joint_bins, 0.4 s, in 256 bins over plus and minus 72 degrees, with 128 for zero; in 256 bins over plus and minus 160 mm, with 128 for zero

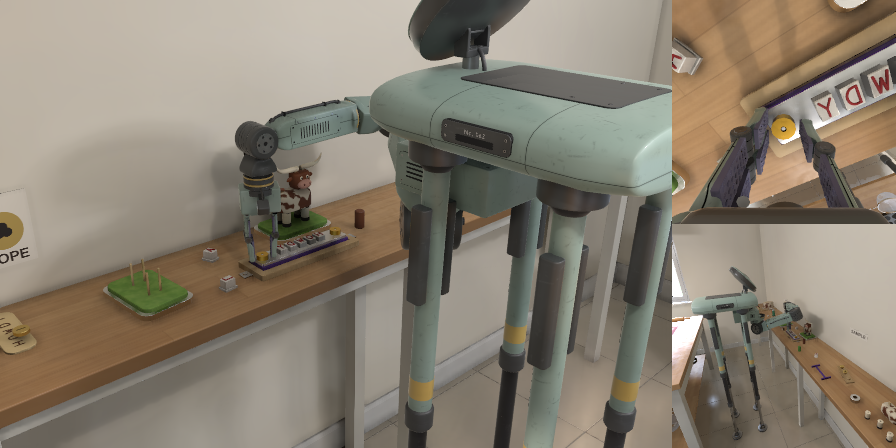R joints 41 109 -79 126 112 -87 115, 559 162 909, 0 0 -100, -48 -88 0, 34. Torso joints 618. Base. Camera -578 923 1554, 70 -60 -40, -65 -76 0

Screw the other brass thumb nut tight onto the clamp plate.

128 128 129 127 129 127 128 72 128 128 128 128
